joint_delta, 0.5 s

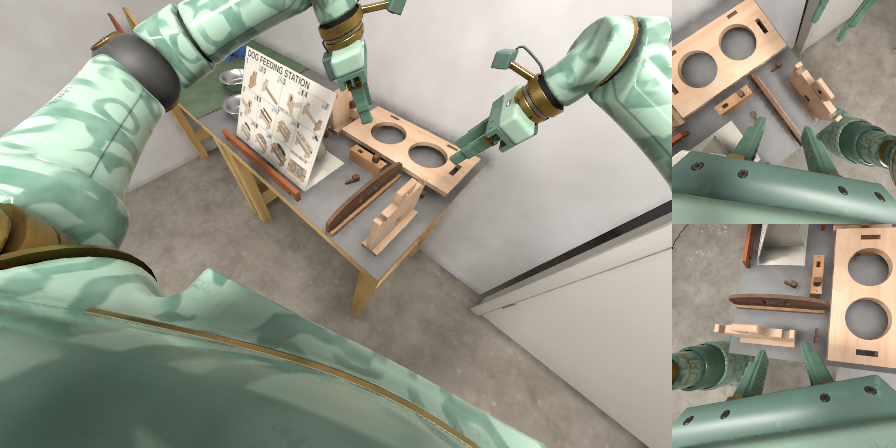R joints 86 20 -68 69 -117 99 -72, 578 -40 263, 1 48 -88, 100 -3 -1, 46. L joints 91 40 -68 91 -121 106 -53, 549 165 317, 15 -34 -93, -93 -36 -2, 51. Torso joints 352. Base. Camera 124 30 574, 48 23 -84, 43 -90 0

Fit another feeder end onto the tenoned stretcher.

R499501500501500499500500 L426487521671367452882500 B500500500
